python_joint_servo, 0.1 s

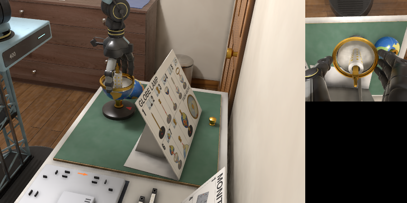R joints 22 30 34 131 -36 29 -44, 533 65 173, 0 -1 -100, 7 100 -1, 132, tips 0 -81 176, 30 70 178, 0 75 178, -30 69 178. Torso joints 564. Base. Camera 874 -937 745, -16 82 -54, 98 21 3
arm.servo_j([0.379, 0.522, 0.600, 2.284, -0.637, 0.503, -0.765])
arm.gripper.move(0.132)
arm.move_thumb(0.000, -0.081, 0.176)
arm.move_index(0.030, 0.070, 0.178)
arm.move_middle(0.000, 0.075, 0.178)
arm.move_ring(-0.030, 0.069, 0.178)
torso.move(0.564)
base.move(0.000, 0.000, 0.000)

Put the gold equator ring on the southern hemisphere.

arm.servo_j([0.388, 0.527, 0.604, 2.283, -0.634, 0.498, -0.774])
arm.gripper.move(0.118)
arm.move_thumb(0.000, -0.063, 0.178)
arm.move_index(0.030, 0.063, 0.179)
arm.move_middle(0.000, 0.063, 0.179)
arm.move_ring(-0.030, 0.060, 0.179)
